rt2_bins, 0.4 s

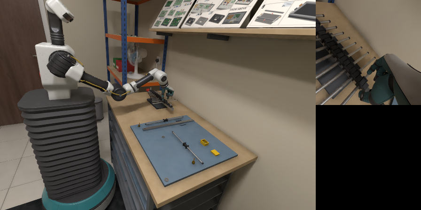R 689 -114 98, -1 2 -100, 94 35 0, 27, tips 15 17 125, 15 76 126, 6 43 74, -10 40 66, -22 39 60. Base. Camera 106 -1039 542, 44 79 -42, 89 -45 9

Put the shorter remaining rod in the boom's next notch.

0 114 73 147 128 127 77 181 128 128 128 128 128 128 128 128 128 128 128 128 128 128 128 128 128 128
